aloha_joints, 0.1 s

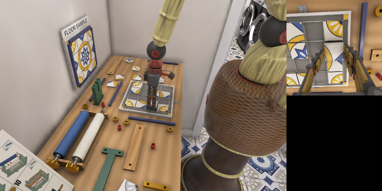R joints -14 21 40 104 1 15 3, 465 107 58, 0 0 -100, -17 99 0, 54. Torso joints 366. Base. Camera 283 793 646, 25 -75 -62, -94 -34 3
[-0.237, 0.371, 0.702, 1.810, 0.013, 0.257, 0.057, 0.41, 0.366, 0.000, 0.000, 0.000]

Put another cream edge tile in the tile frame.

[-0.234, 0.371, 0.702, 1.809, 0.012, 0.256, 0.054, 0.34, 0.366, 0.000, 0.000, 0.000]
